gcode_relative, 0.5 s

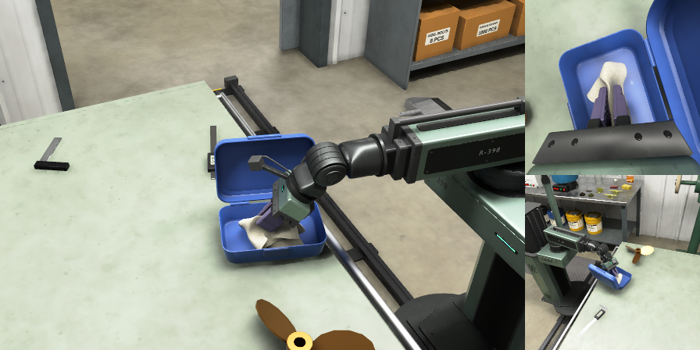R 557 -106 53, 54 -25 -80, -42 -91 0, 7. Camera 925 709 890, -31 -71 -63, -91 40 0

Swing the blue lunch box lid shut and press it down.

G91 G1 X0.0 Y0.0 Z0.0 A0.0 B0.0 C0.0 S47.4
